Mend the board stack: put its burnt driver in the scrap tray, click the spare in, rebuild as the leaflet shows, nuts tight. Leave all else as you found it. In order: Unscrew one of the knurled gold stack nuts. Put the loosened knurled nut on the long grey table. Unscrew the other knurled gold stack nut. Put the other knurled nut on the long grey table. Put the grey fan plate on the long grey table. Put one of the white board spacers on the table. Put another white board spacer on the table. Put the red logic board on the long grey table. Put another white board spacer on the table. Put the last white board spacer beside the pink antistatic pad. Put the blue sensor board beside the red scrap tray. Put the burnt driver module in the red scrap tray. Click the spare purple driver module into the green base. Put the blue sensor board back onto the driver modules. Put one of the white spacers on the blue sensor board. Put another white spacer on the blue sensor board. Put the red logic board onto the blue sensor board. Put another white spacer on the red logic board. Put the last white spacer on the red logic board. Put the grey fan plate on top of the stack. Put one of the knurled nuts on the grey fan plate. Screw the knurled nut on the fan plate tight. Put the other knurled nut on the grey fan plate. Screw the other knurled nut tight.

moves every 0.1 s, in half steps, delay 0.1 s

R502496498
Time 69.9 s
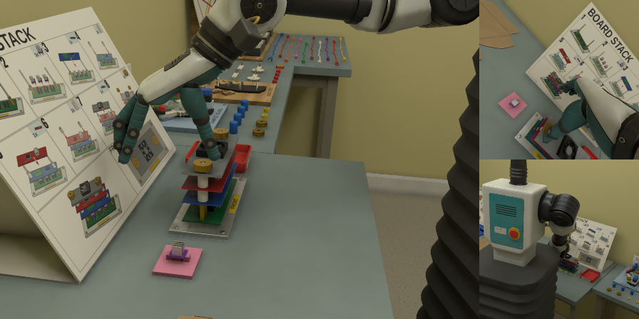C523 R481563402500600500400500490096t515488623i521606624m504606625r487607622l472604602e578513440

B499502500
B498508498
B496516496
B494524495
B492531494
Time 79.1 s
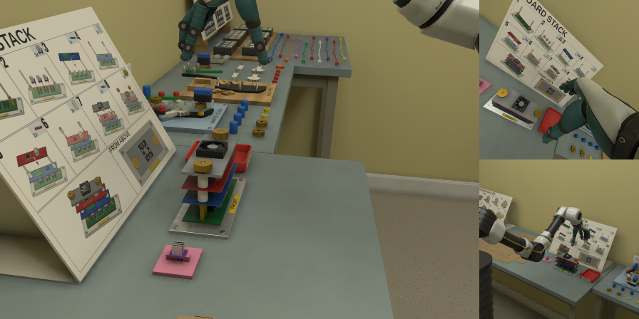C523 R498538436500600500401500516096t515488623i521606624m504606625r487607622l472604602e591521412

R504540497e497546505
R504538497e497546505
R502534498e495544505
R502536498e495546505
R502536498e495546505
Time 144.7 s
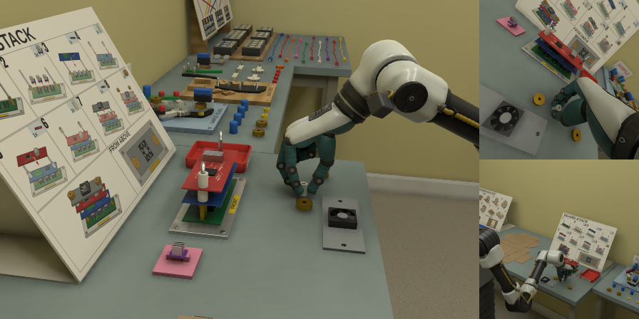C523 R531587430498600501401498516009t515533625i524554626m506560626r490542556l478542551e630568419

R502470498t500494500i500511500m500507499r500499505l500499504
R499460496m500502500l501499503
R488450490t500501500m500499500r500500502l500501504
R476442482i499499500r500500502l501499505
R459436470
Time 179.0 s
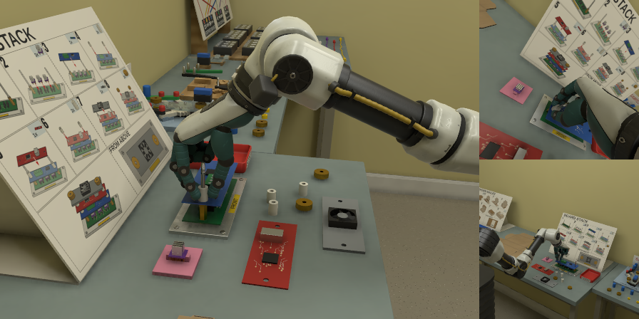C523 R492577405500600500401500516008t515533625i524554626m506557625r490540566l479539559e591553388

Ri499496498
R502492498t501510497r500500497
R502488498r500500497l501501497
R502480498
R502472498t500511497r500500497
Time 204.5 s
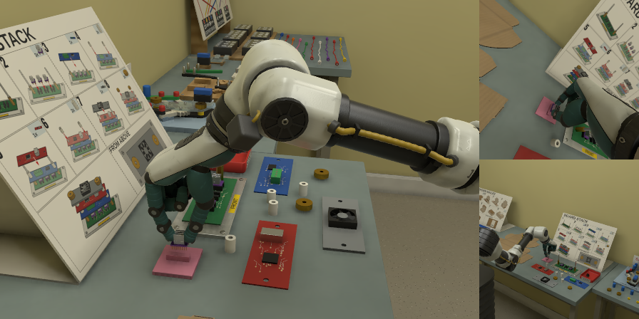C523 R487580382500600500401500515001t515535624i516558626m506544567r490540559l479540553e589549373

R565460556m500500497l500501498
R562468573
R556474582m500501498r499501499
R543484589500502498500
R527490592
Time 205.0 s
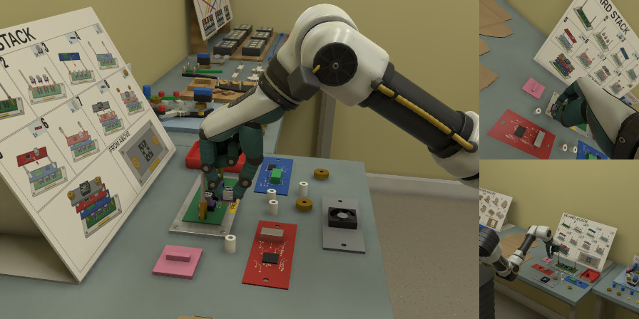C523 R502572397499600500401499515001t515535624i516558626m506544564r490541557l478541551e597557381

R499502592
R470514582
R449520558
R443522532
R462524512
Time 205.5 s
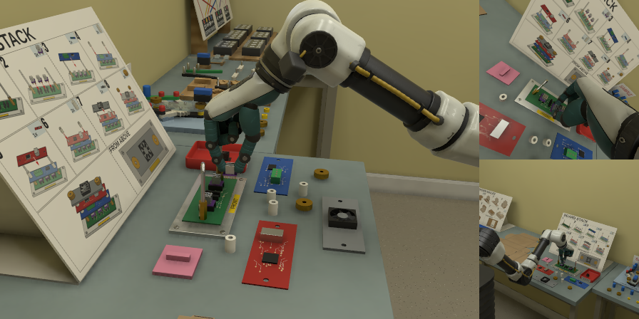C523 R500574419501600500401501516002t515535624i516558626m506545564r490542556l478541551e595556399

R486528503
R502522498
R504512497
R502504498
hold
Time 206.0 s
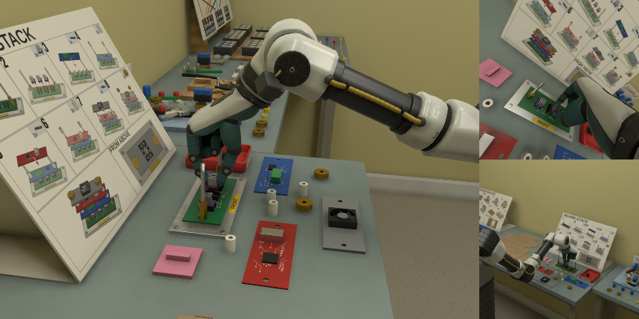C523 R495580421500600500401500516002t515535624i516558626m506545564r490542556l478541551e593554400

hold
hold
R501498496500504502500
R501500496500508502500
R501504496
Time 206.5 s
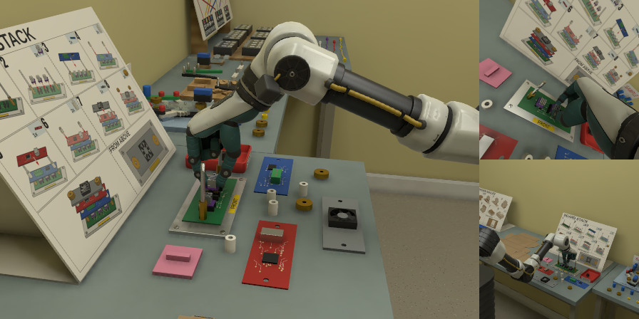C523 R494581421500600500402500518002t515535624i516558626m506545564r490542556l478541551e593554399

R502506498
R502510500500502500500
R504512499
R504516497
R504520497
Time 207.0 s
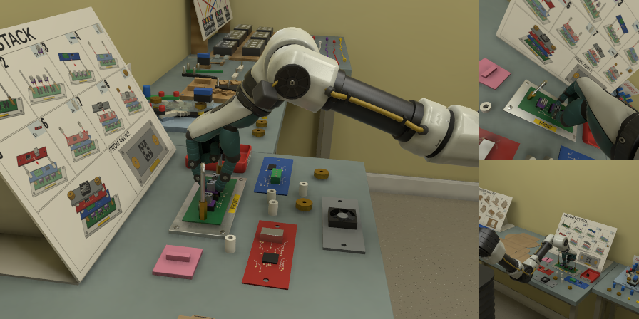C523 R494583421499600500402499521002t515535624i516557625m506545564r490542556l478541551e594554399

R504522497
R504522499
R504518499
R504516497
R504508497
R504500497
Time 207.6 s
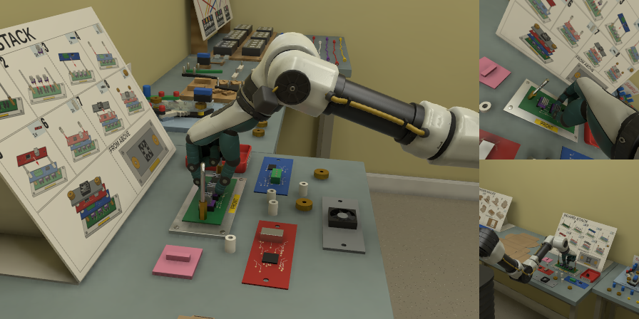C523 R494584421498600500402498521002t515534624i516557625m506545564r490542556l478541551e594555399

R504494497
R504490497
R504490497
hold
hold
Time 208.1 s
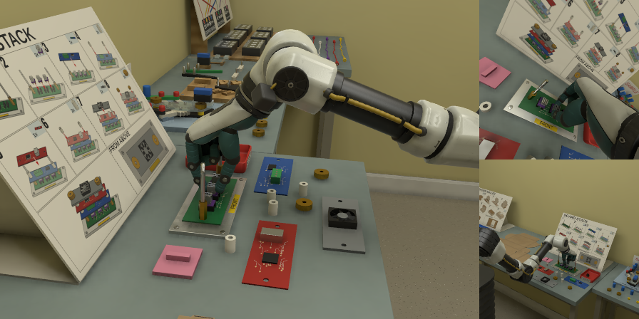C523 R494583421500600500402500521002t515535624i516558626m506545564r490542556l478541551e594555399

Rt501506498i501494498
R504494497t500499500i500499500
R504492497t500498500i500502500
R502490498t500496500i500504500
R502482498t500493500i499507499m500500502r500499502l500499502
R502474500t500495500m500498504l501497503
R502464500i499504500m500497506r500499506l500499505
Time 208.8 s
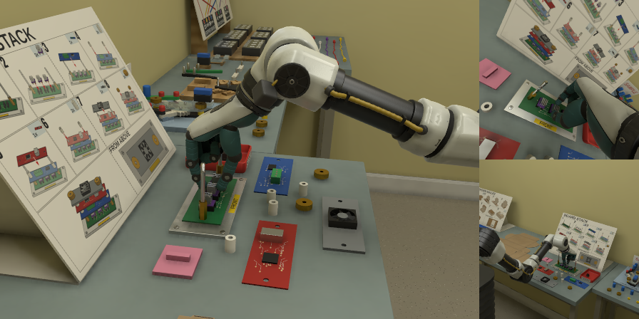C523 R495582420500600500402500521008t515531624i516562626m506545564r490542557l478541551e594554399

R502460500i500501500m500499506r500499504l500499503
R502470498l500500503
Ri500499500m500501504r500500502
Rr500500502l501500502
Rl501500502
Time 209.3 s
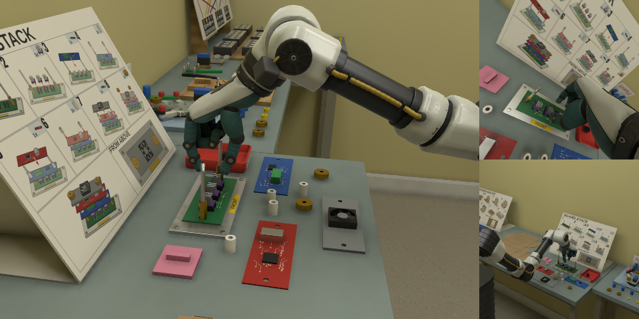C523 R495575420499600500402500521012t515528624i515566625m506543571r490540562l478539557e592553399

Rm500500502r500500502
Rt500496501i500506501m499500505
Rt500484502i501518502m499503521
Rt500470501i504530501m498524542r500500501
Rt500466498i508532498m498556546l500500501
Rt500474497i506523497m500558531r500500501
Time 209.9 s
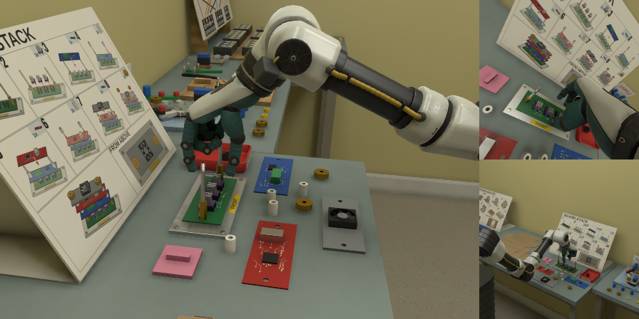C523 R495575420500600500402500521036t515514626i516583628m505546595r490540565l479539559e592553399

Ri505511497m502539509
Rm502518500
hold
R506496499t500505501i501495500m501493500
R528494496500498500500t500516502i500488501m500488500
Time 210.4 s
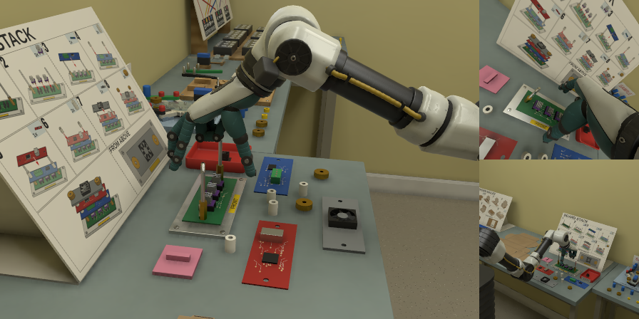C523 R495575420500600500402500521096t515488623i523604625m506606625r490540566l478539559e592553399

R555490499t500516501i500490500
R577490509500498500500t500512500m500488500
R586494521500498500500t500509500i500494499m500488500
R582502540t500512500i500490500m500488500
R569508557500496498500t500513500i500489500m500488500
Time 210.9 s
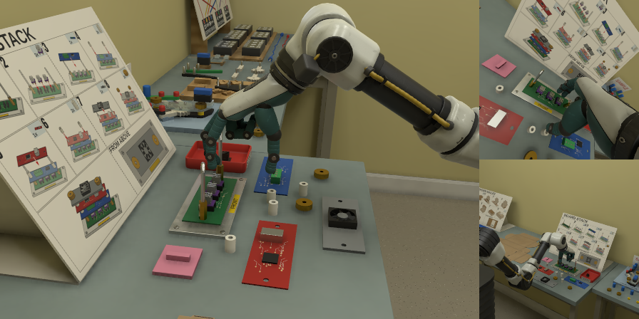C523 R508574422499600500402499519069t515506624i523591626m506588625r490540566l478539559e603561403

R552514573i500490500m500488500
R539518580t500509500i500489500m500488500
R523524573500498500500t500508500i500488500m500495500
R512526559t500502500i500494500m500496500
R507516533t500504500i500495500
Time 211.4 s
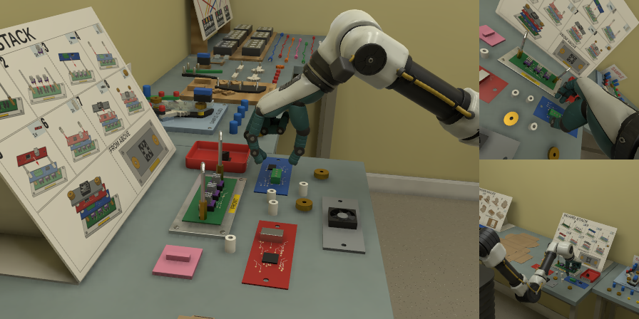C523 R521579440500600500401500517036t515521625i523573626m506571626r490540566l478539559e618561425

R502504512t501503499i500498499m500496499
Rt500502500i500498500m500499500
Rt500501500
R502498498
R504506497
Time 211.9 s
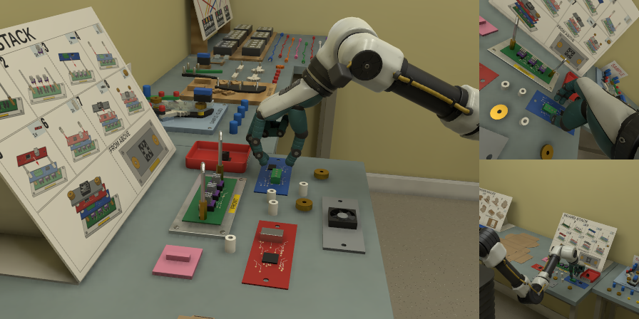C523 R521582444500600500401500517029t515525624i523569626m506568625r490540566l478539559e620560428

R504516497
R502520498
R502520498
R502514498
R502508498
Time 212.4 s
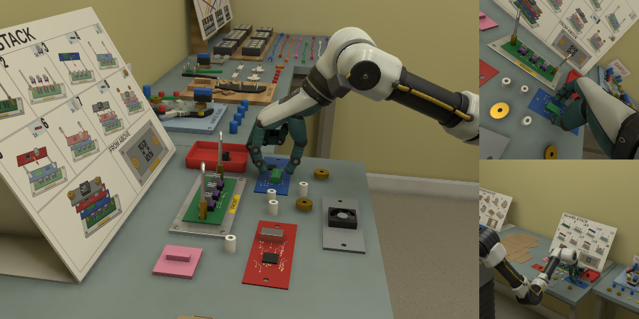C523 R521586444500600500401500517029t515525625i523569626m506569625r490540566l478539559e621561427

R502502498
hold
hold
hold
Rt500505500i500494500m500495500
hold
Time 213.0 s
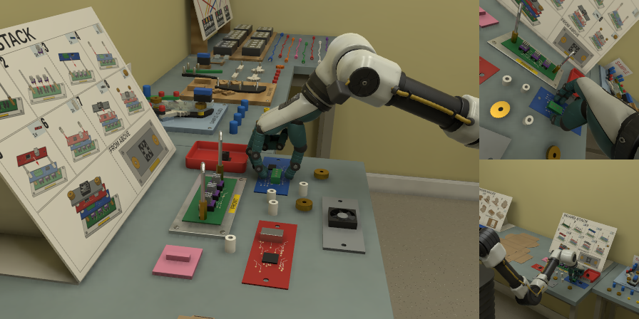C523 R521588444500600500401500517029t515525625i523569626m506569625r490540566l478539559e621561426

Rt500505500i500494500m500495500
Rt500505500i500494500m500494500
R502496500t500504500i500494500m500495500
Rt500505500i500493500m500494500
Rt500500499i500499499
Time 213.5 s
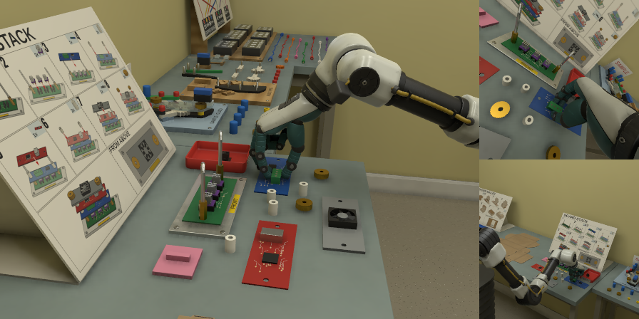C523 R521588444500600500401500517014t515531625i524560626m506560626r490540566l478539559e621561426

Rt501508497i500496498m500497498
Rt501515495i499493497m500495497r500500497l501501498
Rt502520494i498491497m500493496
R502494498i498491497r500500497l501501497
R502492498r500500497l501500497
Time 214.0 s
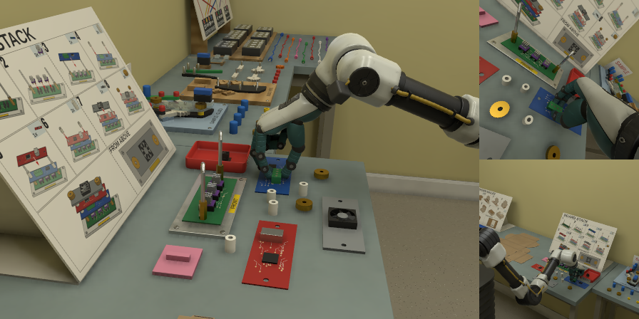C523 R521588444500600500401500517011t515533624i524559626m507559625r490540563l479540558e621561426

R502488498
R502484498r500500497l500500498
R502476498t502517494r500501497l500500498
R502470498
R502456498r500501497l500501498
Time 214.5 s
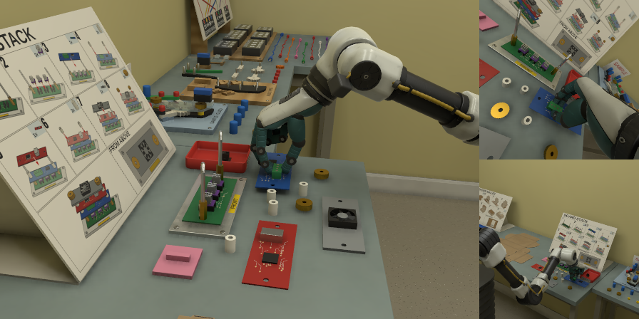C523 R521585444500600500401500517011t515533624i524559626m507559625r490541559l479540554e621561427

R502442498
R496422493
R489408486r500501498l500501498
R478412472
R462426455
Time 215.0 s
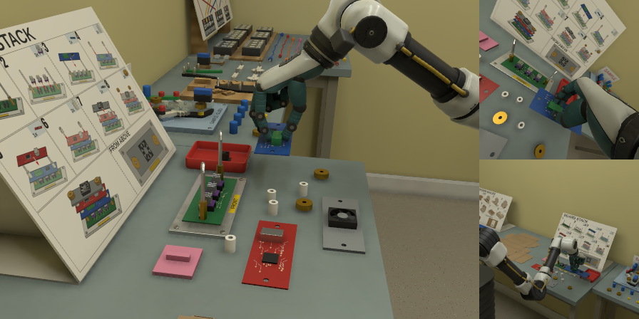C523 R520567443499600500401500517011t515533624i524559626m507559625r490542556l478541552e615557429

R448450437
R438468429
R435482423
R436492425502498500500
R438500429
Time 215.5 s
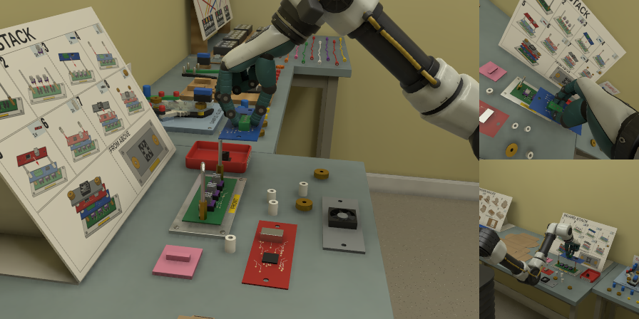C523 R505558426500600500401500517011t515533624i524559626m507559625r490542556l478541551e596553410

R446508438
R464514456
R485514479
R499508496
hold
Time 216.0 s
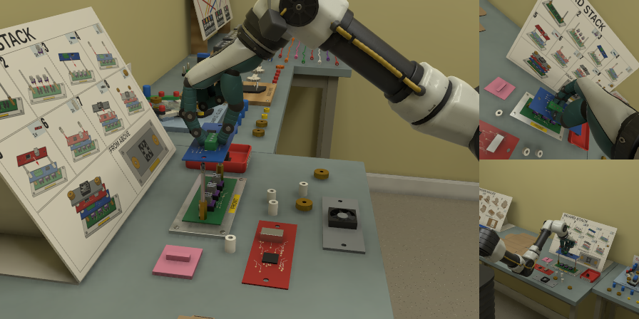C523 R495562416500600500401500516011t515533624i524559626m507559625r490542556l478541551e587549396

hold
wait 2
R502498498498502502500
R502500498499502504500
R502504498
R502506498
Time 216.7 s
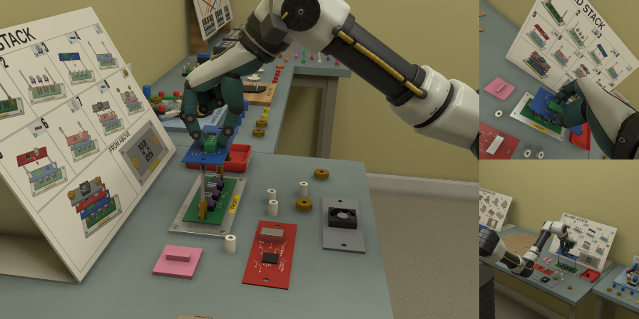C523 R495563416499600500401499517011t515533624i524559626m507559625r490542556l478541551e588550397

R502508498
R502508498
R502508498
R504508497
R504508499
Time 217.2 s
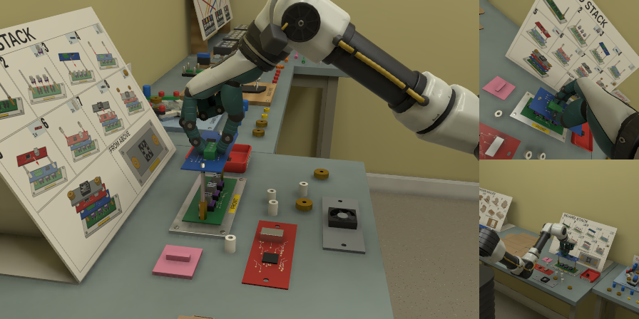C523 R494565416498600500401498517011t515533624i524559626m507559625r490542556l478541551e589551396

R502508500
R502506498
R502502498
hold
Rt503517495m499492496r499501500
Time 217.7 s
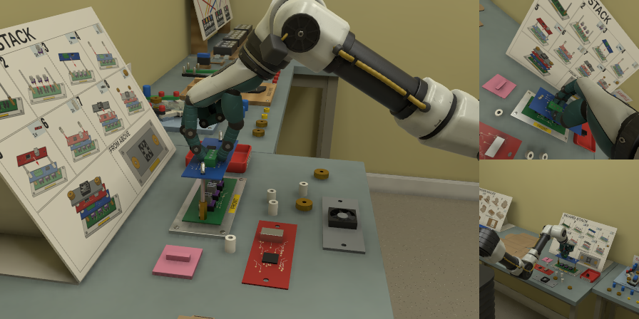C523 R495568416498600500401498517011t515533624i524559626m507559625r490542556l478541551e590552396

hold
R502498498
R502508498
R502522498
R502534500
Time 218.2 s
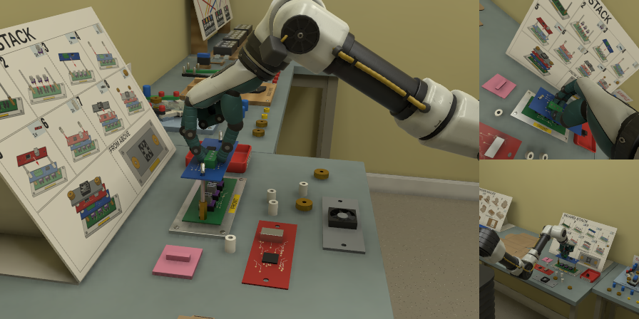C523 R494569416498600500401498517011t516533624i524559626m507559625r489543556l478541551e591552396

R502536500
R502528500
R502516498
R502508498
R504504497
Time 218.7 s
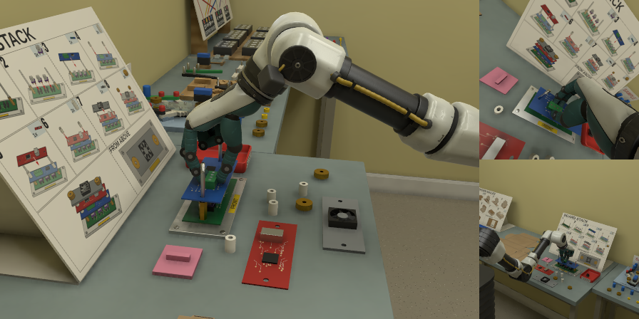C523 R494577416498600500401498517011t516533624i524559626m507559625r489543556l478541551e593554396

hold
hold
R502498498t502511497i499494498m499495498
Rt500502500i500499500m500499500
Rt500498500i500502500m500502500
R502494498t500496500i500504500m500504500
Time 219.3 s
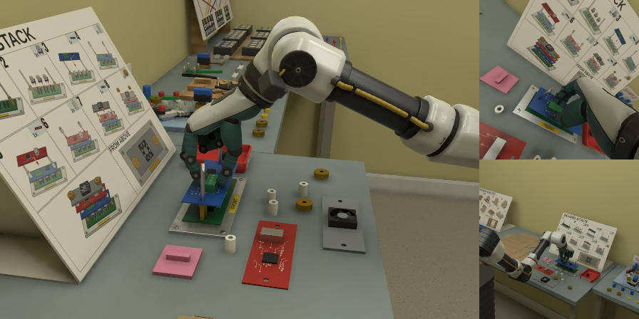C523 R494578416498600500401498517012t515532625i524559626m506559625r489543556l478541551e593554396

R502486498t500493500i500508500m500507500r500499501l500499501
R502476500t500494500i500508500m500507500r500499502
R502462500t500497500i500505500m500504500r500498506l500499504
R502446500i500501500r500499504
R502428498t500501500r501498505l501499506
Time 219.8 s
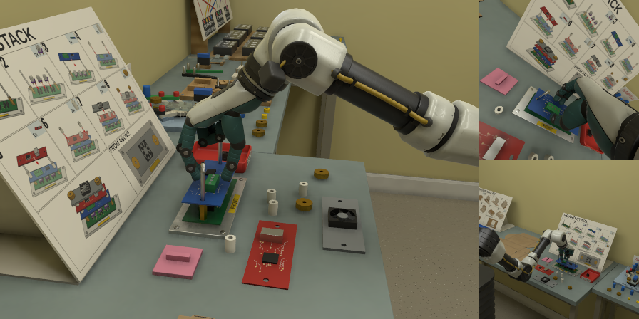C523 R495574416498600500401498517027t515525625i524568626m506567625r490541558l478540552e592554396

R503422493r501498503l501500503
R509440474r500499503l500500503
R514462450r500500502l500500502
R522482428
R525494415r500500502
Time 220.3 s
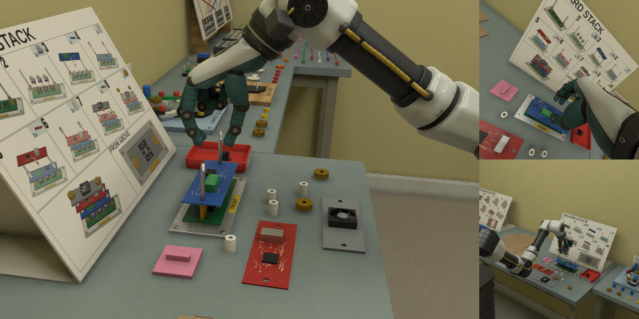C523 R496560411498600500401498517026t515526625i524567626m506567625r490539564l478540558e589550393

R527514413500500498500r500501501
R525534421r500501501
R519558443502498498500l501499501
R513574463
R507576482
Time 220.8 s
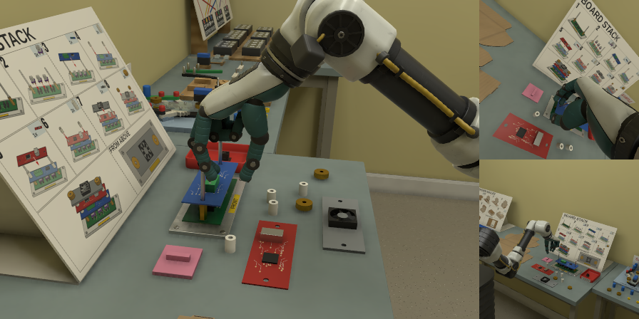C523 R501566392499600500401499516026t515526625i524567626m506567625r490540566l478539559e595555376

R504568491
R502538498500500500500
R502512498
hold
hold
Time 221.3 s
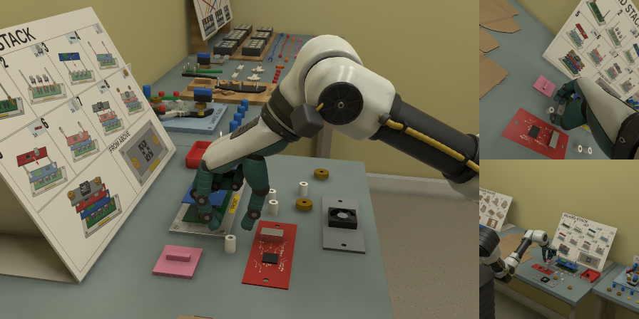C523 R502580389500600500401500516026t515526625i524567626m506567625r490540566l479539560e600559375

R502510498
R504522497
R504530499
R502526500
R502520500
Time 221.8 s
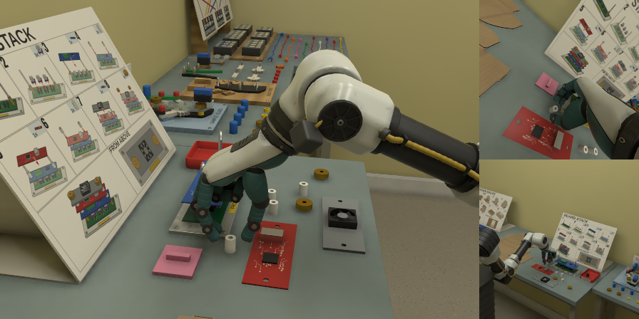C523 R502585389500600500401500516026t515526625i524567626m506567625r490540566l479539560e601560375

R502510498
R502504498
R502498498
hold
hold
Rt500506500i500493500m500495500
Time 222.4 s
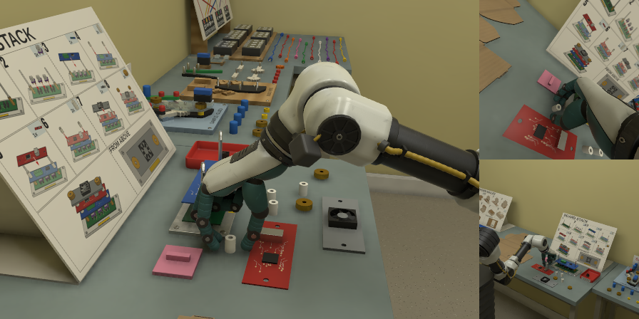C523 R502588389500600500401500516026t515526625i524567626m506567625r490540566l479539560e602561375

hold
Rt500506500i500493500m500495500
Rt500506500i500493500m500495500
Rt500506500i500493500m500495500
Rt500506500i500493500m500495500
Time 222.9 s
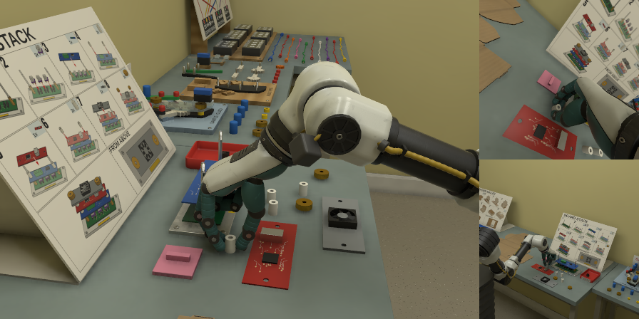C523 R502588389500600500401500516011t515534625i524558626m506560625r490540566l479539560e602561375

Ri500493499m500495500
Rt500505498i499496498m500498499
Rt501510496i498495497m500497497r500500498l500501498
Rt501515494i498495497m499495496r500500497l501500497
Rt502515495i498494498
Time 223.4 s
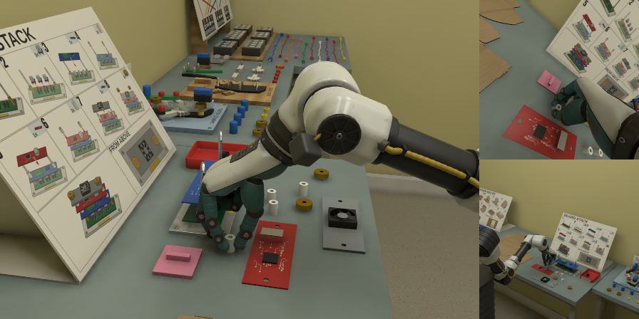C523 R502588389500600500401500516005t515536625i524554625m506558625r490540565l479539559e602561375

R502494498t502513496r500500497l501500497
R502488498m500494498r500500497
R502482500i498492497l500500497
R502478500t501512496r500500497l500500498
R502472500
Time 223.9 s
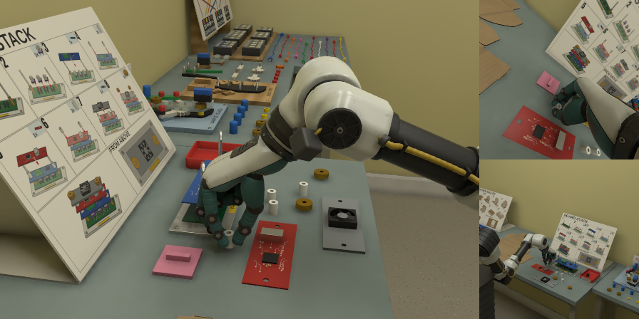C523 R502586389500600500401500516004t515538624i524554626m506558625r491540561l479539555e602560375

R502458498r500501497l500501498
R502438498
R500418500500500502500
R495400507r499501499l500501499
R484406524500500502500
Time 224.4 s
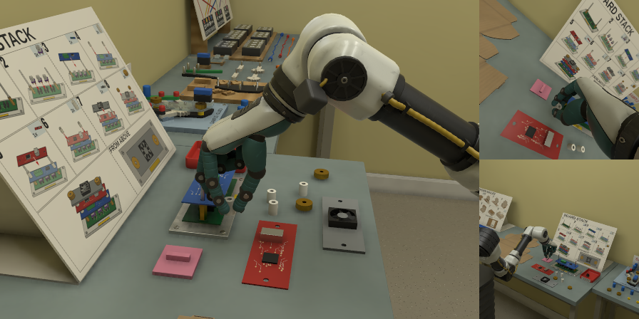C523 R502572390499600500401499516004t515538624i524554626m506558625r491541557l479540552e598557374

R469426547500500502500
R462458563500500502500r500501499l500501499
R460490565500500502500
R471510547
R486512521500500502500
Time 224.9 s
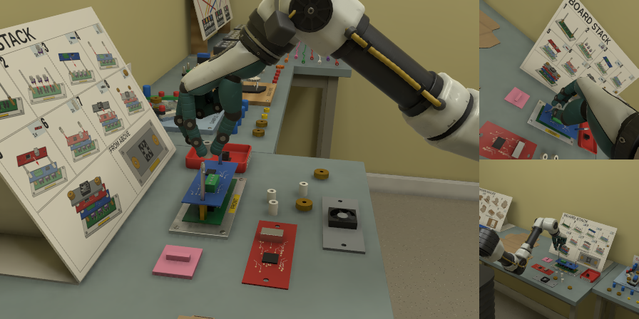C523 R493560403498600500401498516004t515538624i524554626m506558625r490542556l478542551e588549385

R498508500
hold
R504498497
hold
hold
